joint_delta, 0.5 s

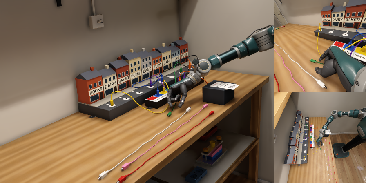R joints 64 33 -91 82 104 -21 19, 571 66 35, -27 66 -70, 93 38 -1, 12, tips 15 27 124, 15 66 125, 6 44 74, -10 40 66, -22 39 60. Torso joints 694. Base. Camera -161 1148 550, 62 -71 -32, -77 -64 -8

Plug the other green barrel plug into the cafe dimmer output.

R495439480454461528539501t500500500i499501500m500500501l500500500 B500500500
